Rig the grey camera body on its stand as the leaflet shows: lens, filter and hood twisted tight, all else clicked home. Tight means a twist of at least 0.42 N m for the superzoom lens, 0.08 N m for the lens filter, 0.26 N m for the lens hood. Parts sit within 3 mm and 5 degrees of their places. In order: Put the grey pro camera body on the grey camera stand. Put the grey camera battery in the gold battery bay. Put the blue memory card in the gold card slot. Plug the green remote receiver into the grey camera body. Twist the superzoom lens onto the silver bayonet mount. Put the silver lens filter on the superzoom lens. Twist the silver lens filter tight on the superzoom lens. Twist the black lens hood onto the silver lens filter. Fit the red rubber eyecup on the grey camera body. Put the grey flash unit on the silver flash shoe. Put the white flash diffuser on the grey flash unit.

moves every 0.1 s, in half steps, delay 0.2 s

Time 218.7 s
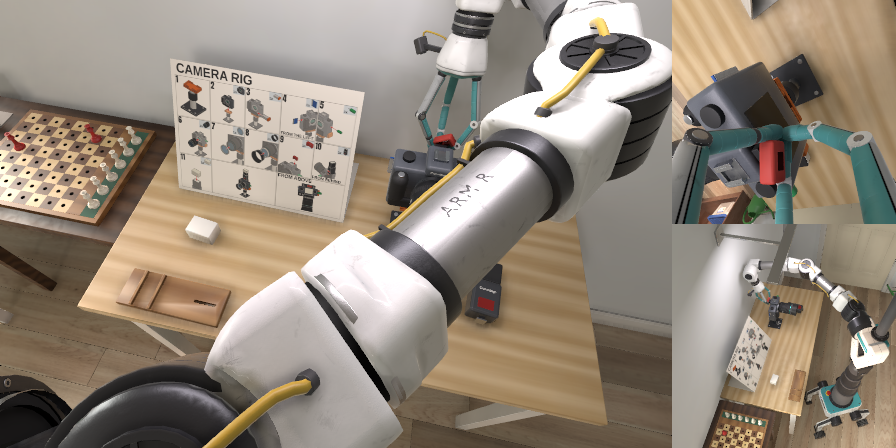C559 R552637371494594466594516529000t500492698i503502698m493504698e552555306

Rt500499500m500499500
Ri501501501m500500501
R497498495m499500501
hold
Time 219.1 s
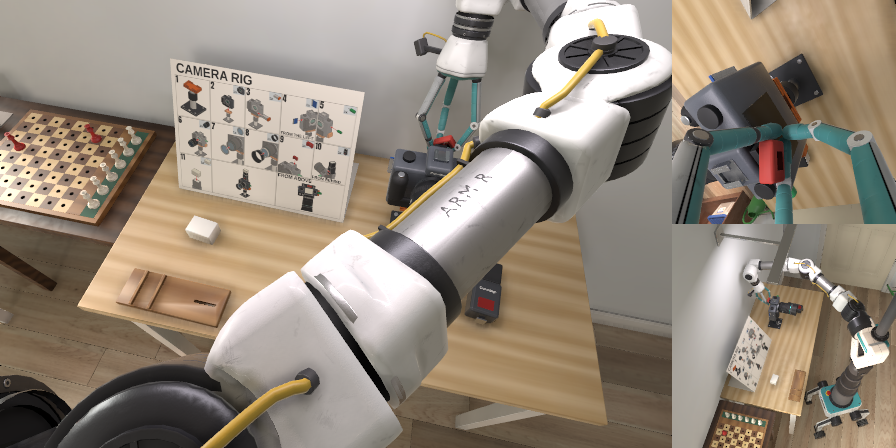C559 R552638371494594466594516529003t500491699i505502698m492504698e552555306

hold
R499504498
R499512503
R499520503i501500500
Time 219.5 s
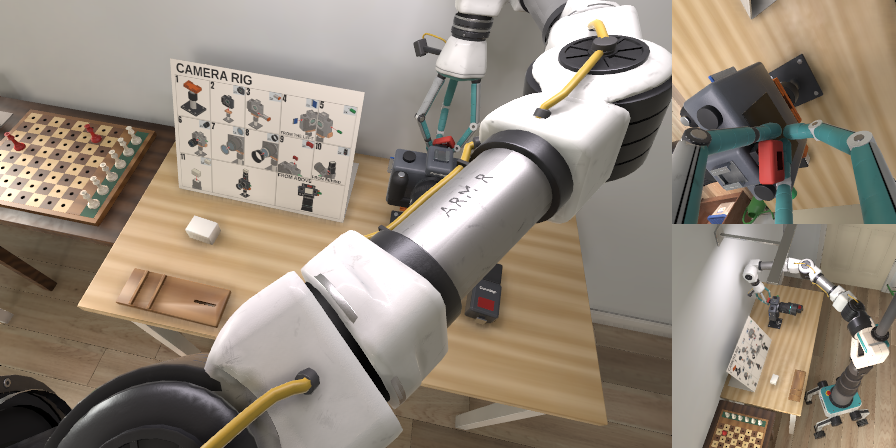C559 R552638371494594466594516529004t500490699i505503699m491505699e552555306

R500522500
R501524497500500500500t500499500i503502500
R501524497
R501524497
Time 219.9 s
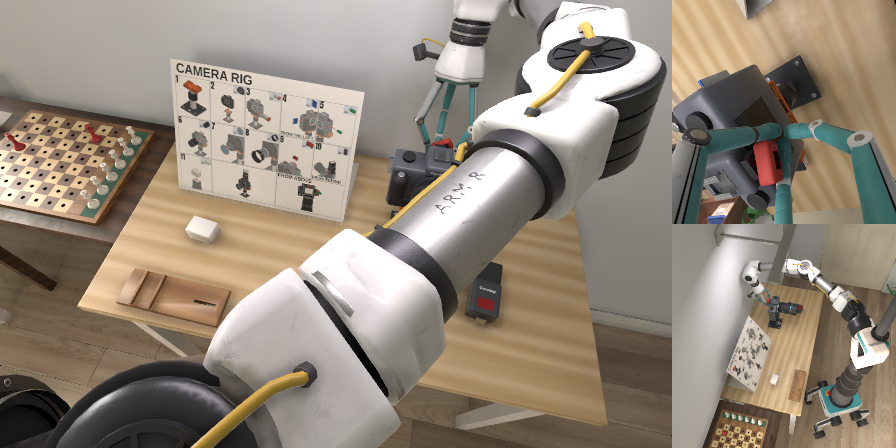C559 R553642372494594466595516528005t500490699i507503699m491505699e551557308

R501522497
R501518497
R502514496
R516516492
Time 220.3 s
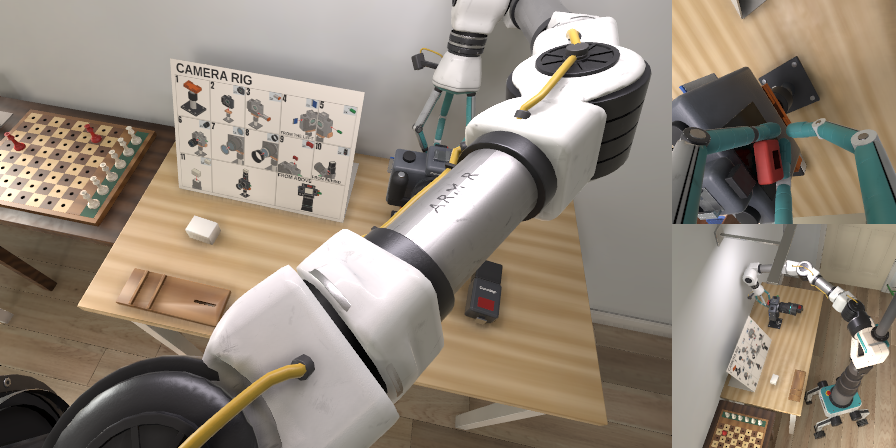C559 R553646372494594465594516529007t500489699i508505699m491505699e550559309

R536522488
R549528484
R554532483
R554530483
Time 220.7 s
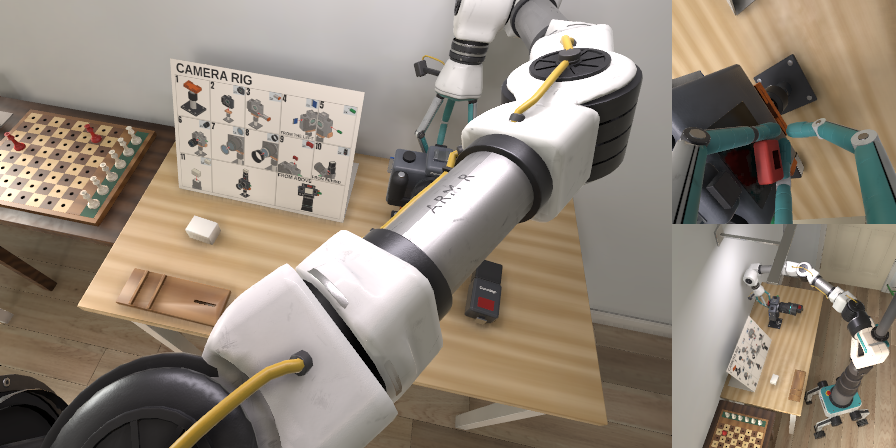C559 R557650371494594465594516528007t500489699i508505699m491505699e550561309

R555528482
R555524482502496499500
R557522481
R557520481502494499500
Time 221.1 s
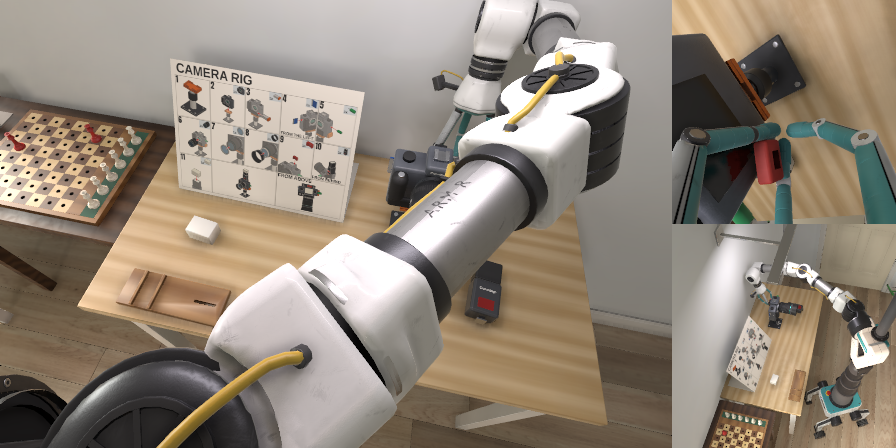C559 R567656369494594465594516528007t500489699i508505699m491505699e550565309

R559518480499494498500
R557516481499492498500
R556516480499492498500
R552520477502490499500
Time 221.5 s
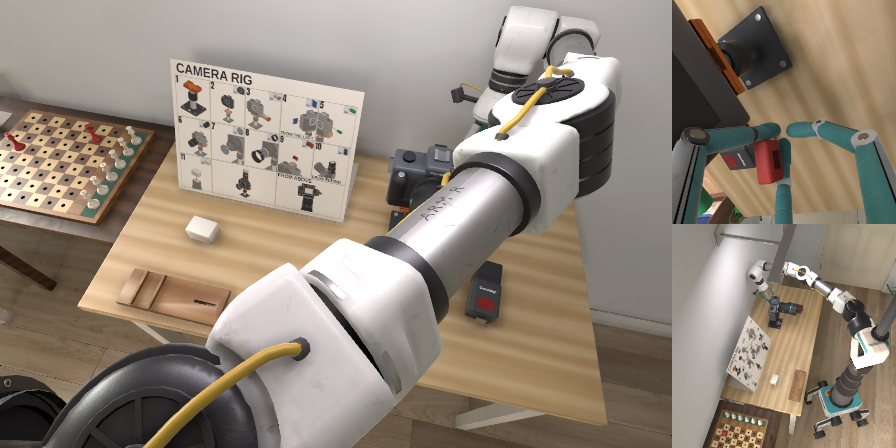C559 R577660367495594465593516532007t500489699i508505699m491505699e549569310

R547524473502488499500
R533528473502484499500
R518528473500480500500
R505528475500478500500
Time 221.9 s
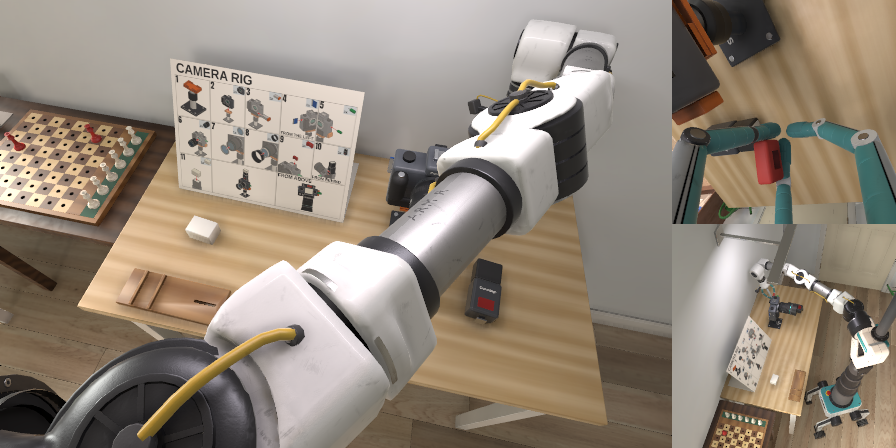C559 R588665363498594465591516539007t500489699i508505699m491505699e548573310

R499528474499478498500
R495528474502478499500
R494528477502478499500
R496528476500478500500
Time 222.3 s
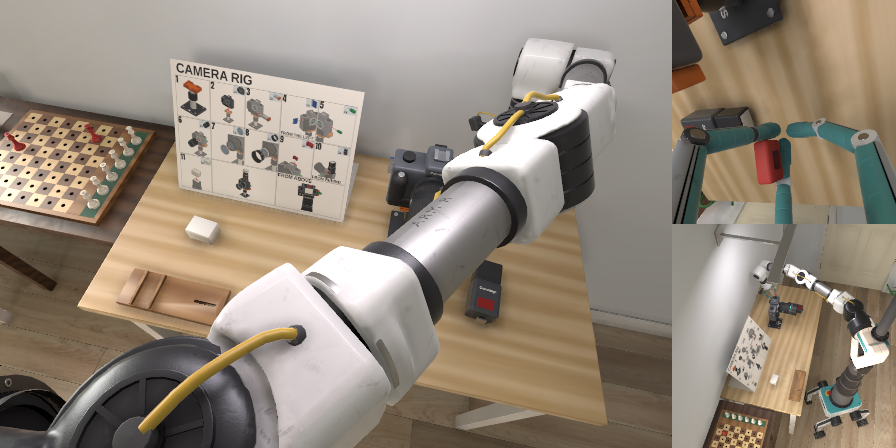C559 R589671360503594465585516550007t500489699i508505699m491505699e551573307

R497528478500478500500
R497528478500478500500
R496526479501478502500
R497522481500482500500
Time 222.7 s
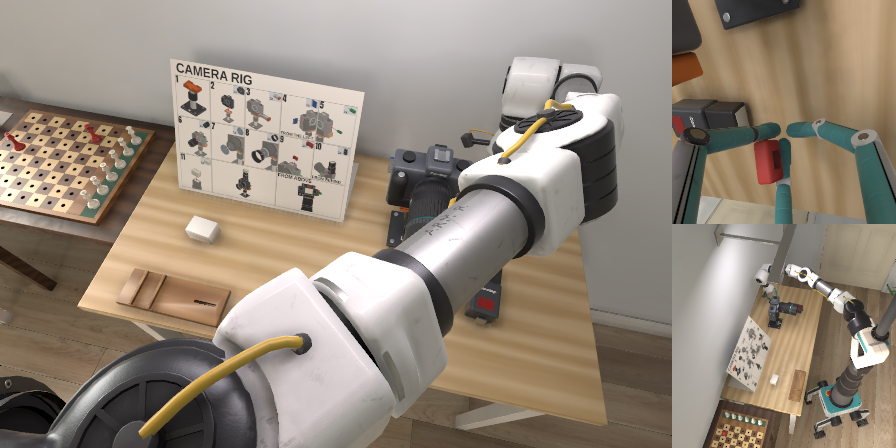C559 R590677357508594466578516561007t500489699i508505699m491505699e554572304

R497516485500486500500
R498518489500490500500
R496524493
R497530495500496500500
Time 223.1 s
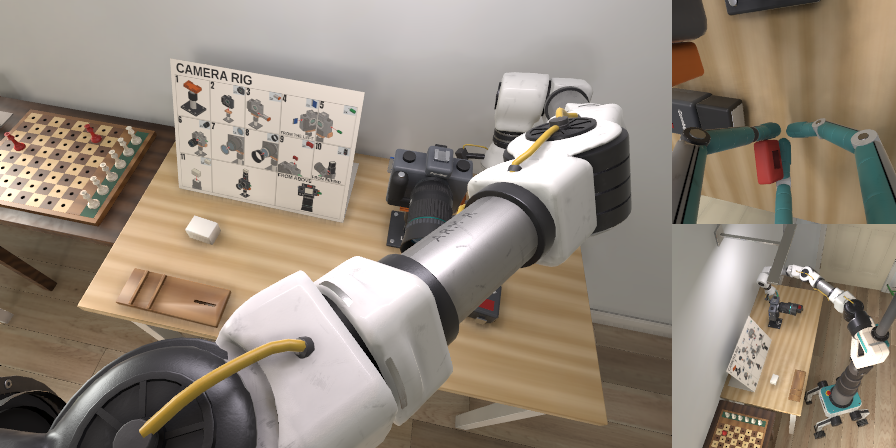C559 R590681355511594466572516568007t500489699i508505699m491505699e555573302

R495532496500496500500
R497534495502494499500
R497532495
R497524495502496499500
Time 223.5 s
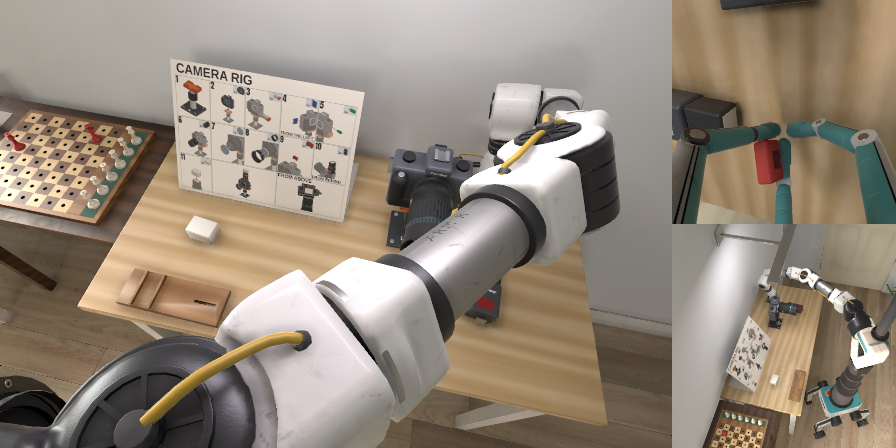C559 R590687355511594467570517570007t500489699i508505699m491505699e553576304

R497516495500496500500
R497506495
hold
R497498495
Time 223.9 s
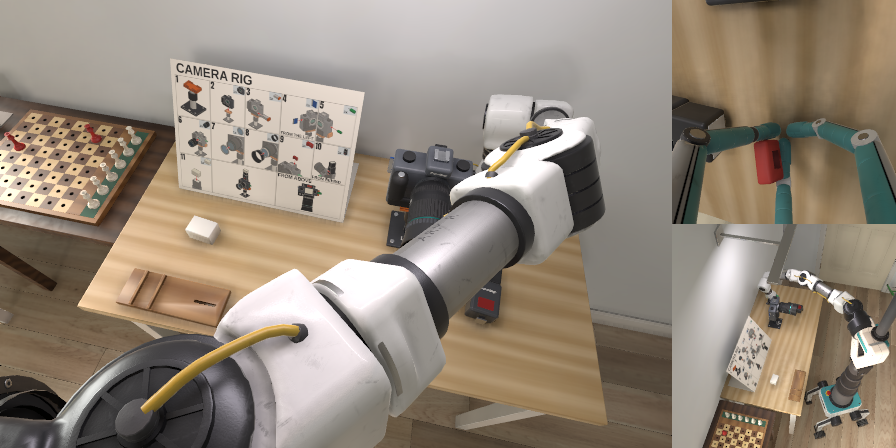C559 R590692355513594467568516572007t500489699i508504698m491505699e552578305

hold
hold
R497494495i502501501m500501500
Rt500495501i507504501m495503500
R497492495t500485501i515509502m486508501
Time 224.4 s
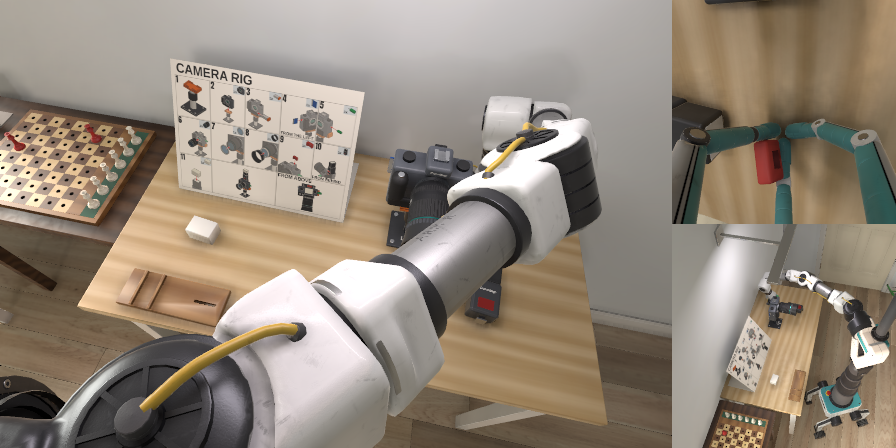C559 R590692355513594467567516572006t500489699i507504698m491505699e552579305

R498492497t500479500i520511501m481511500
R498492497t500484500i520511502
R498494497i519511502
R497494495i518510502
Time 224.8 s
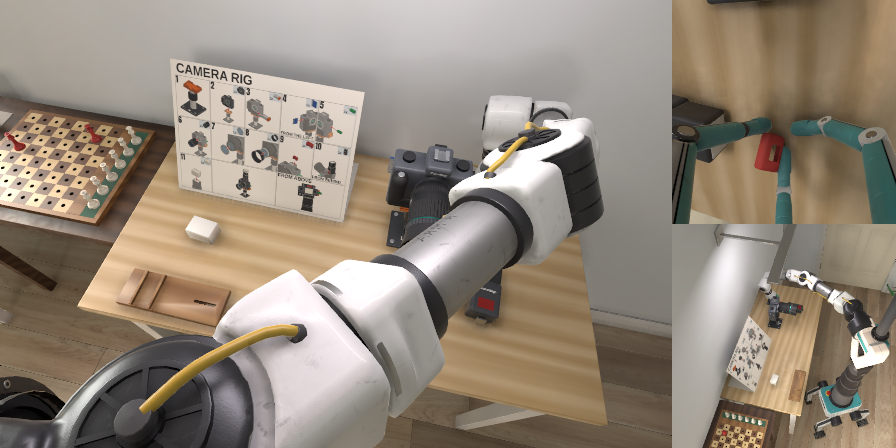C559 R590691355513594467567516572038t500471699i517510697m476514700e552578304

Ri518510502
R496496498i517510503
R496496498i516509503
R496496498i516509503
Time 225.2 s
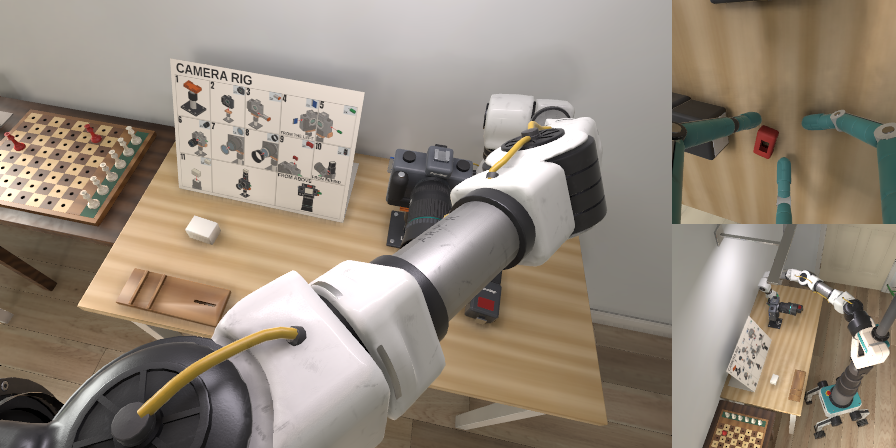C559 R590690355513594467567516572051t500467700i525515697m471517699e553578304

R496496498i516509503
R496496498i515509503
R496496498i514509503
R496496498i514508503
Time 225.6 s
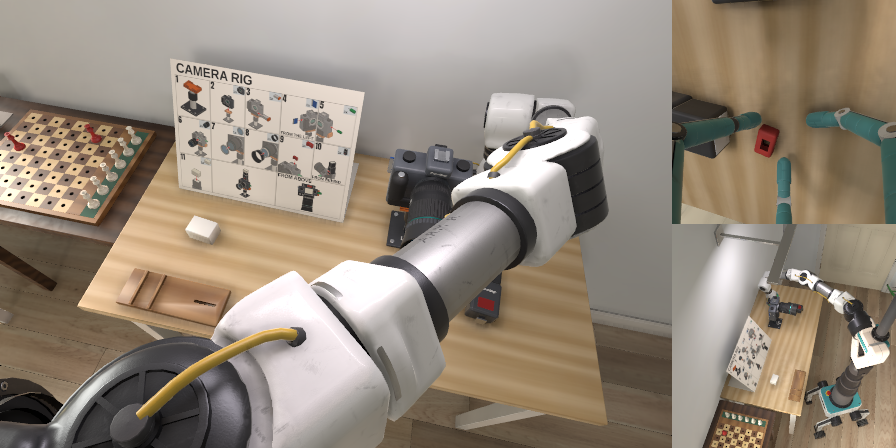C559 R590689355513594467567516572053t500467700i529516698m471517699e553577304

Ri513508503
hold
R496498498i511507503
hold
